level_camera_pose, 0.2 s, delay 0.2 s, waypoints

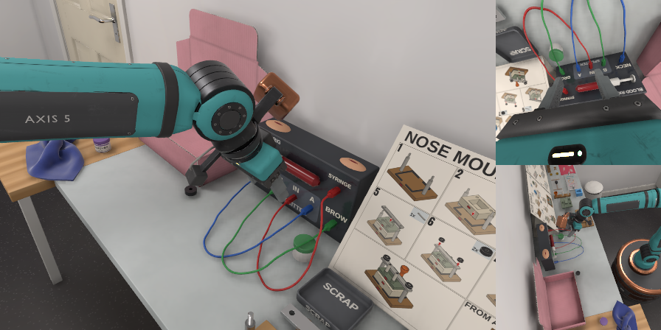R 47 391 515, 37 86 34, -67 0 74, 60. Camera 554, 2 56 83, 100 -3 0
R512598379537586534433500574060

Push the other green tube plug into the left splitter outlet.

R513597375533590530433500574060
